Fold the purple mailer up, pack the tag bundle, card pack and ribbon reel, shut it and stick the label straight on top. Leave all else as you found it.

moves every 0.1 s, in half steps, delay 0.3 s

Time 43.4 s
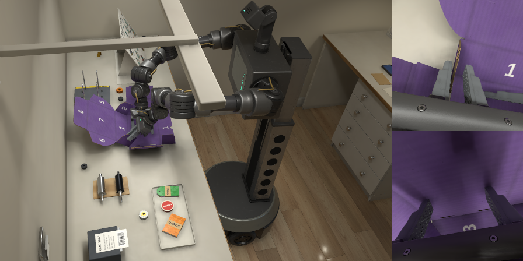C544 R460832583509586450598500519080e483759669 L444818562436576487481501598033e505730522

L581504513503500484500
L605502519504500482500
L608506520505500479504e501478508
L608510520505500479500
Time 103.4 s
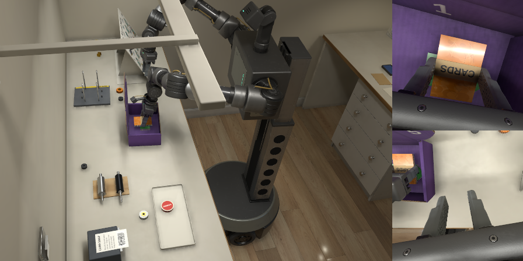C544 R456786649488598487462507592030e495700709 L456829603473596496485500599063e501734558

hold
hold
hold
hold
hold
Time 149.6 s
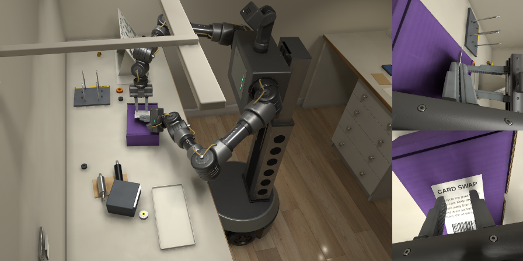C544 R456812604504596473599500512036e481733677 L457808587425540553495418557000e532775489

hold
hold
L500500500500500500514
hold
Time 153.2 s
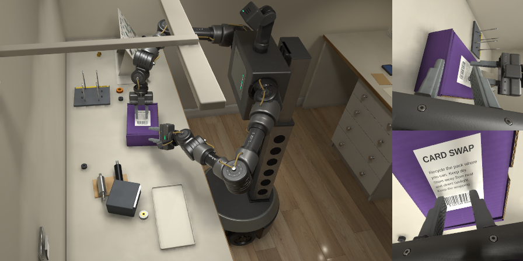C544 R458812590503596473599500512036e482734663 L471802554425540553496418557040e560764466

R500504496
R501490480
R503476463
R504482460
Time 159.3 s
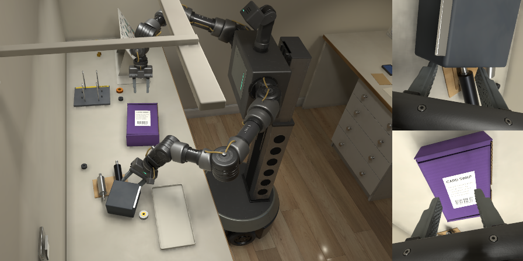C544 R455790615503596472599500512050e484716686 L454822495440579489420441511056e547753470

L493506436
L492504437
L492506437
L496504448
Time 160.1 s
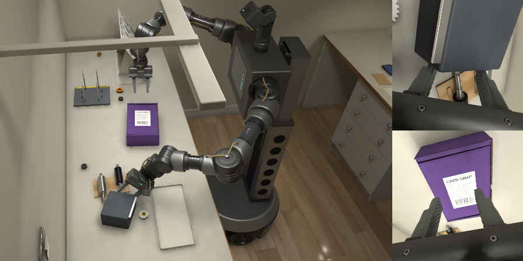C544 R455790614503596472599500512050e484716686 L452824482440579490420441512056e550753468

L491500471498490501500
R500500500 L483502453498486501500e484494508
L478502436498482501500
L479502427498480501500
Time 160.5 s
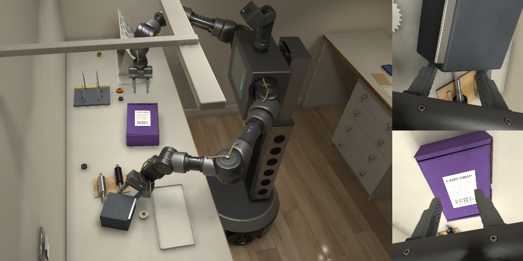C544 R455790614503596473599500512050e484716686 L451824481440579489420441511056e550753469

R499500492 L483504425497480499500
L484506423496478500500
L487504424494478500500
R500500496 L486502428496478501500
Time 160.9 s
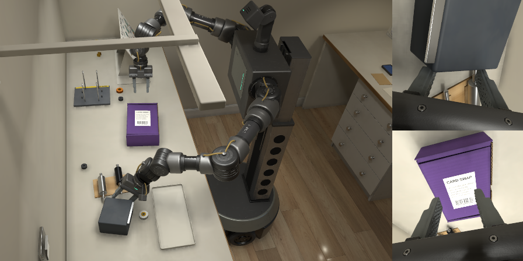C544 R455790615503596472599500512050e484716686 L447824473442580485419441504056e546753471

L488502428496480500500
L487502426496480500500
L490502427496480500500
L492504422496478500500
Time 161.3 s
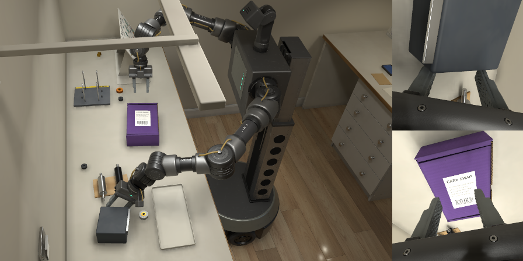C544 R455790615503596472599500512050e484716686 L443824463443579478419441495056e542753473

L500504496500500500500
hold
hold
R499500503 L499500498
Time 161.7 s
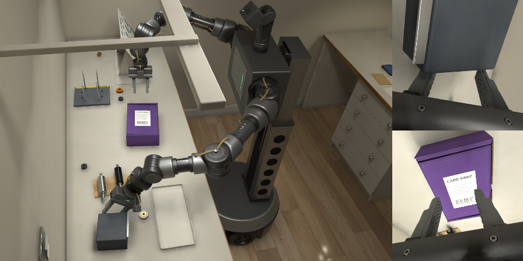C544 R455790614503596473599500512050e484716686 L441824458445580476420441491056e540753475

hold
R501500502 L499500498
L500500494
L501500485
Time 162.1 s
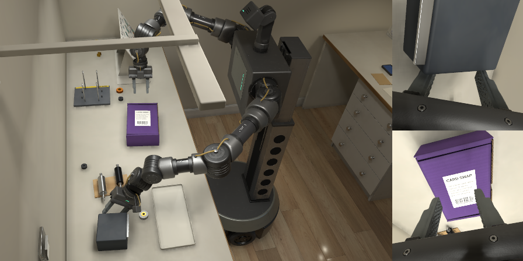C544 R455790614503596473599500513050e484716686 L441824458445580475420441491056e540753475

L502500476500498500500
L503504467
R500500494 L506504457498494501500
L507506450497492499500
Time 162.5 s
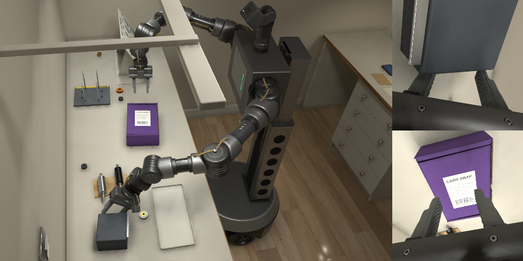C544 R455790615503596473599500512050e484716686 L440824457445580476420441491056e539753476

R501500491 L510506445496490500500
R502498493 L509506443495490498500
L510504445495490498500
L509502443493488498500
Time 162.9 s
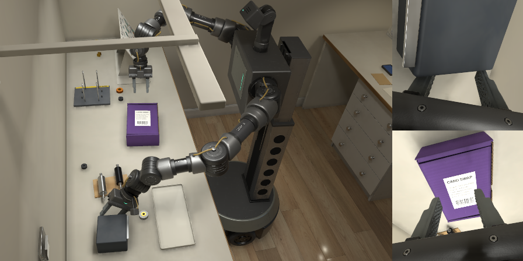C544 R455790615503596472599500512050e484716686 L439824454445580476420441488056e538754476

L508502446494488500500
R501500497 L507502449494490500500
L508504448495490498500
L508502448495490498500
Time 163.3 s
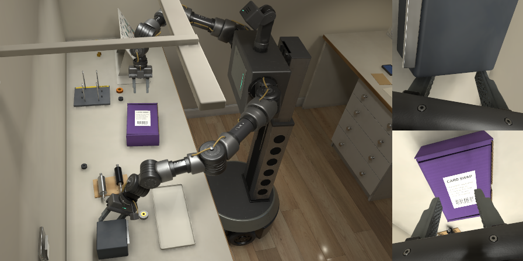C544 R455790614503596472599500512050e484716686 L439824448446580474421441484056e536754478

L510502452493490498500
hold
hold
hold
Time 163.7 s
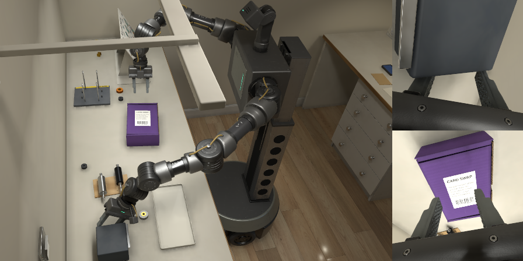C544 R455790615503596472599500512050e484716686 L439824443447580472421441481056e533754480

hold
hold
L505504485
hold
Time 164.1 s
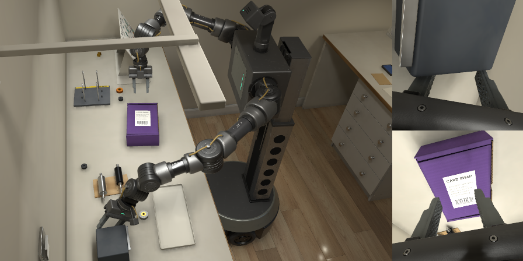C544 R455790614503596473599500512050e484716686 L440824441447580470422441480056e534754480

R502498499 L505502492
L504496511
L502486533
L500470562
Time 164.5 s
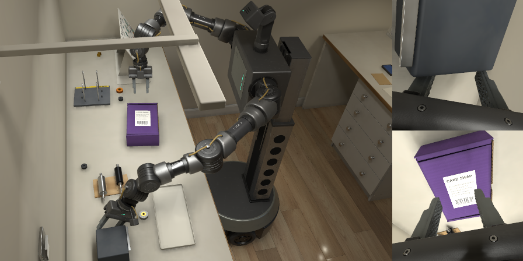C544 R455790614503596473599500513050e484716686 L440824441448580470422441480056e533754480

L501456577499500498488
L502450587503502497500
R499500503 L502454593505502492500
L505470600512502485500e470470522
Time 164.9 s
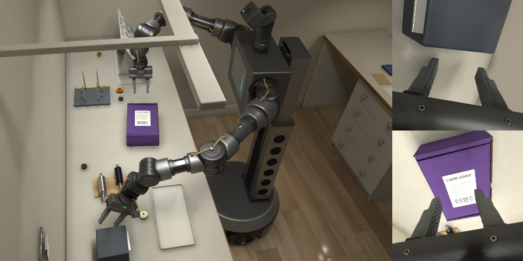C544 R455790614503596473599500513050e484716686 L440819451448580468421441481051e537752477

L504484607516502479500e456474536
L504494616518502474500e445478548
R500502500 L505498618517502472500e439482559
R501500497 L505496618519502472500e437472566
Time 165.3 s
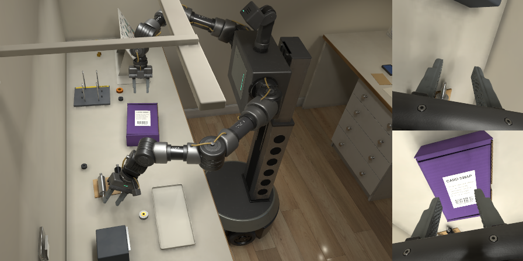C544 R455790614503596473599500512050e484716686 L441812471455586474417449478044e532746480

L504496616519502472500e439462572
L504500614520502473500e442458575
L505510605517502477500e451466574
L500530581512502485500e464486558
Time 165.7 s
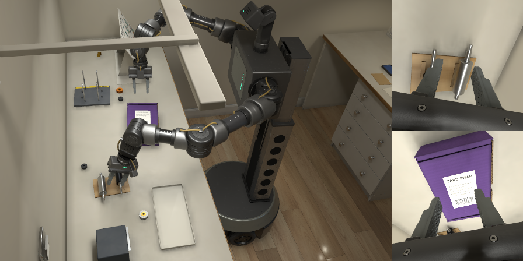C544 R455790614503596473599500512050e484716686 L442812494472595487408469474044e520741493

L499548556505502492500e477504536
L501536525
L503516508
hold
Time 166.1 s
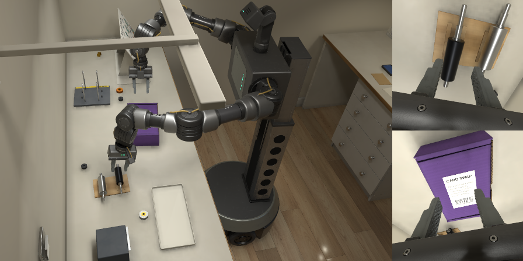C544 R455790614503596473599500512050e484716686 L442817511483598495405482473044e512737505

hold
L498500501
L496514501
L496528500
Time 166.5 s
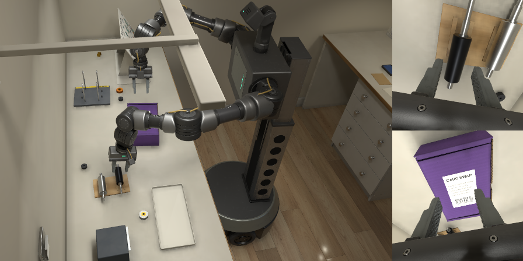C544 R455790614503596473599500512050e484716686 L442819512483598495405482473044e512738505

R500500500 L495534498
L493534498
L494534500
L494532500
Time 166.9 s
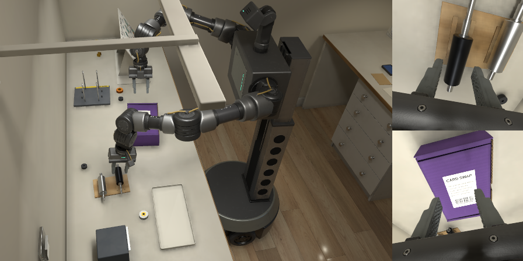C544 R455790614503596473599500512050e484716686 L441823512483598495405482474044e511741507

L496520500
hold
L500500500
L503500501500500500495
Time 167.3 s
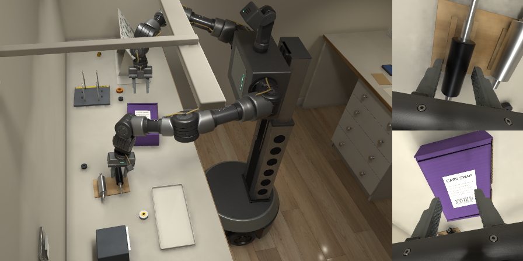C544 R455790614503596473599500512050e484716686 L440830512483598495405483474044e510745509

hold
hold
L499500498500500500495
L499500498500500500495
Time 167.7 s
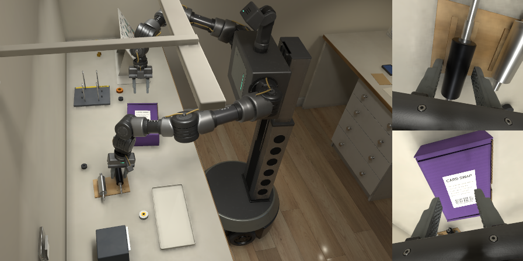C544 R455790614503596473599500512050e484716686 L440830512483598495405483474042e510745509

L500498500500500500495
L500498500500500500495
L500498500500500500495
hold
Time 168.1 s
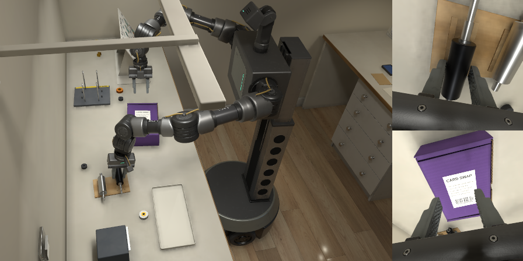C544 R455790614503596473599500512050e484716686 L440830512483598495405483473032e510745509

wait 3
L503494490
L505488479
L509488467
L512490464
L510496471
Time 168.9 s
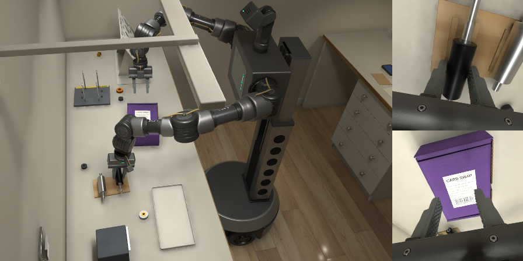C544 R455790614503596473599500512050e484716686 L441830511484599495405483474032e511745508

L507500478
L503502490
hold
hold
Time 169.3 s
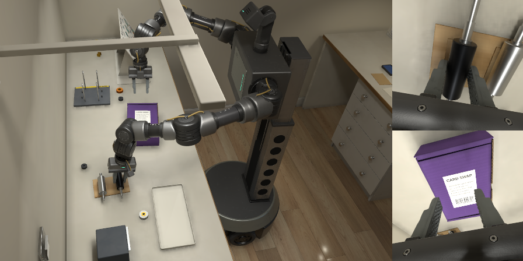C544 R455790614503596473599500512050e484716686 L442829504483599495405483474032e513745504

hold
L501500502500500500512
hold
hold
L500500500
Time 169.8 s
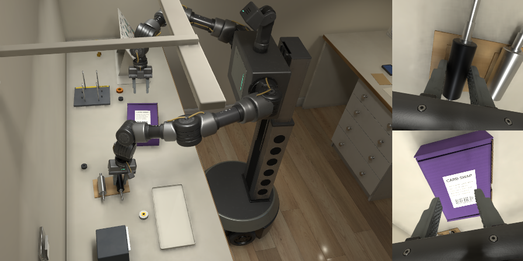C544 R455790614503596473599500512050e484716686 L443830503484599495405483473032e513745504

hold
hold
L503496501
L505474502
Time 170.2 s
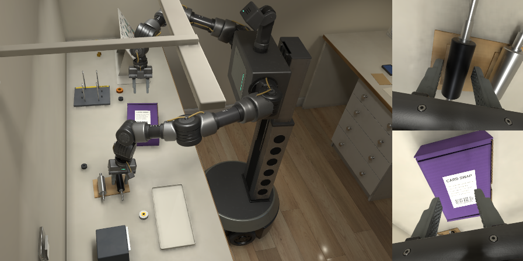C544 R455790614503596473599500512050e484716686 L442830503484599495405483473044e513745504

L510450503500500500526
L517432506
L528428513e527442462
L545430524499500503500e533428458
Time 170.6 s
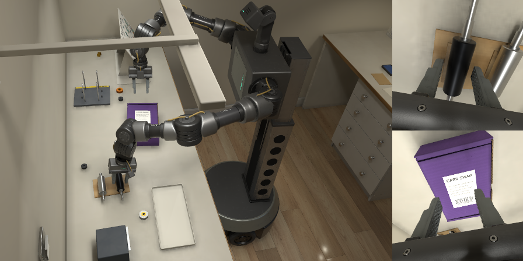C544 R455790614503596473599500512050e484716686 L443825504483599495405483473044e514742503

L561432533e545420454
L570436540e545428460
L573434541501500502500e543430467
L571438542e542430476
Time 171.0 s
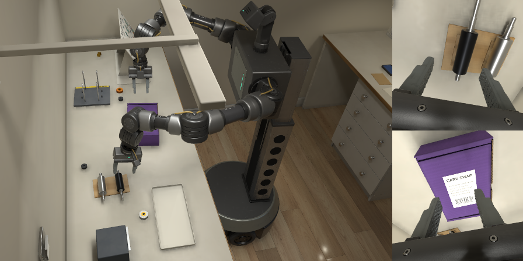C544 R455790614503596473599500512050e484716686 L452811508482598494405481474070e520729494

L573436541e541426485
L574436543500500500500e538436488
L568438541e534442494
L543460525e523462498
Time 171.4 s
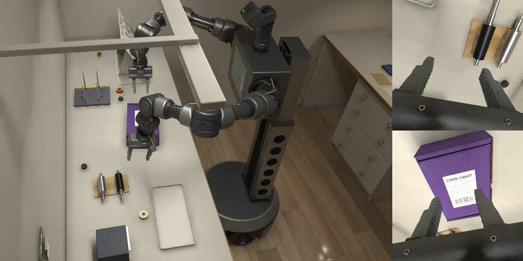C544 R455790614503596473599500512050e484716686 L466798516480598494406480474070e529714489

L516486509
hold
hold
hold
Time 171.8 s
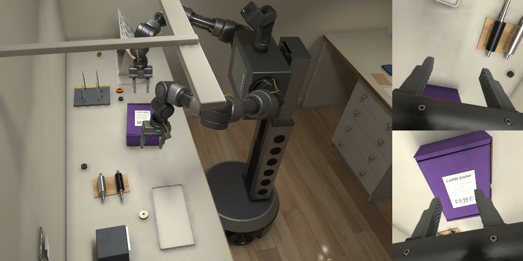C544 R455790614503596473599500512050e484716686 L476789521480598494406479474070e534706487

hold
hold
hold
hold
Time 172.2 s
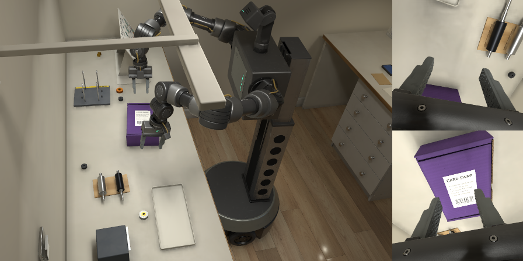C544 R455790614503596473599500512050e484716686 L475790521480598494406480474070e534706488

hold
hold
hold
hold
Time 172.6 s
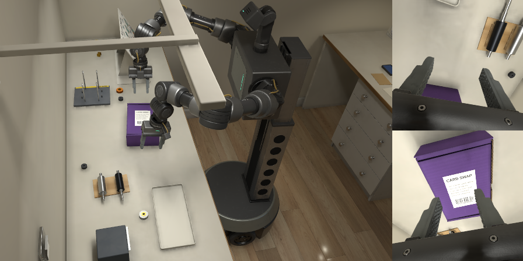C544 R455790614503596473599500512050e484716686 L475790521480598494406480474070e534706488

hold
hold
hold
hold
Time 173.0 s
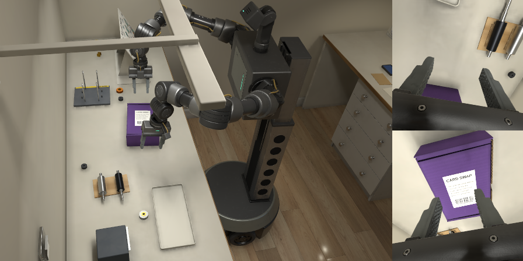C544 R455790614503596473599500512050e484716686 L475790521480598494406480474070e534706488

hold
hold
hold
hold
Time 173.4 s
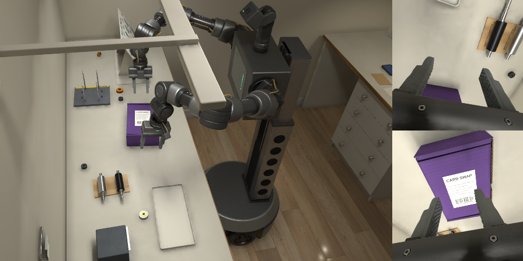C544 R455790614503596473599500512050e484716686 L475790521480598494406480474070e534706488

done
